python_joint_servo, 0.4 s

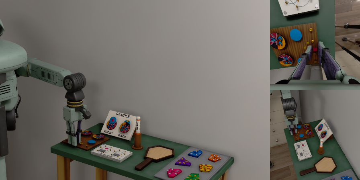R joints -50 106 77 140 69 86 5, 500 -119 27, 0 0 -100, -99 11 0, 19. Torso joints 619. Camera -756 -1289 757, 78 55 -29, 58 -81 3
arm.servo_j([-0.877, 1.858, 1.337, 2.442, 1.212, 1.497, 0.090])
arm.gripper.move(0.019)
torso.move(0.619)

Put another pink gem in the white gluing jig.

arm.servo_j([-0.887, 1.856, 1.335, 2.444, 1.213, 1.499, 0.098])
